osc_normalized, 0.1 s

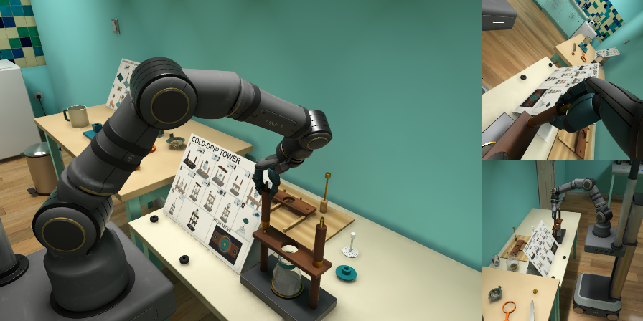R 467 -56 274, -2 1 -100, 0 100 1, 15, tips 12 24 104, 17 53 105, 4 51 105. Base. Camera -52 -550 708, 60 67 -44, 74 -67 -1

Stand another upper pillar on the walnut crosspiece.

[-0.001, 0.001, -0.012, 0.000, 0.000, 0.000, 0.99, 0.000, 0.000, 0.000, 0.000, 0.000, 0.000, 0.000, 0.000, 0.000, 0.000, 0.000, 0.000]
